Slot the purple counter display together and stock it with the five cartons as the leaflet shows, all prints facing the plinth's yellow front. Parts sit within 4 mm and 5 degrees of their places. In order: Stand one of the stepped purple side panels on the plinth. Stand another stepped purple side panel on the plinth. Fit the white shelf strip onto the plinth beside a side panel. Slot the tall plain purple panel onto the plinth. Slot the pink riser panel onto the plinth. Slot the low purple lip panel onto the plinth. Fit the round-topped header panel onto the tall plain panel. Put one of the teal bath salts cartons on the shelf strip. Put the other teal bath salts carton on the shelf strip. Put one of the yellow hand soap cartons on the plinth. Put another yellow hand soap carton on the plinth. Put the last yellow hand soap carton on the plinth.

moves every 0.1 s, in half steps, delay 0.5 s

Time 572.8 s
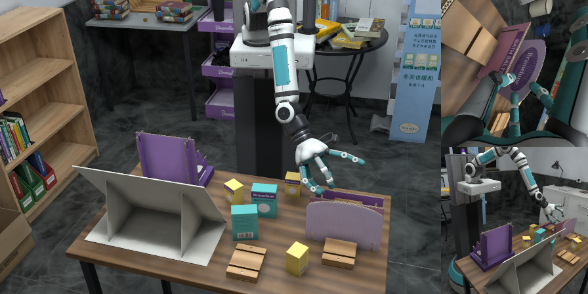C533 R569719529541565436442465427042t500490646i610464630m523531647r477531647l465489647e537597630

R524530493
R515516497
R506504501
hold
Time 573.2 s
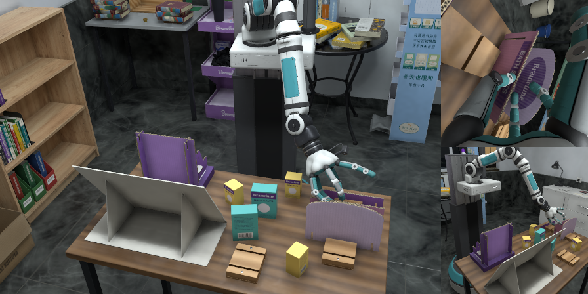C533 R577729526541565436442465426042t500490646i610464630m523531647r477531647l465489647e542606626

R500498503
hold
Rt500510495m494492500r506493501
Rt500526480m496494502r505494502
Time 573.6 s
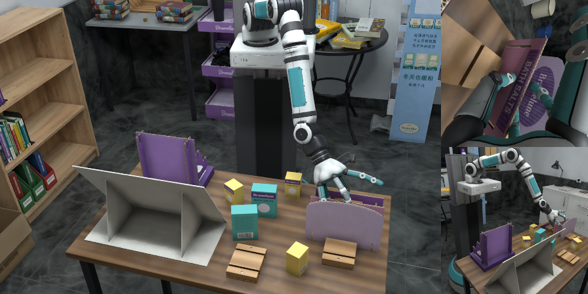C533 R581734525541565436442465427042t500490646i610464630m523531647r477531647l465489647e544611624

Rm496494501r505494501
Rt500517484m495492500r504493501
Rt500517482m493491498r502492501
Rt500519480m494492498r500491501
Rt500518481m495494498
Rm494490496r501488498
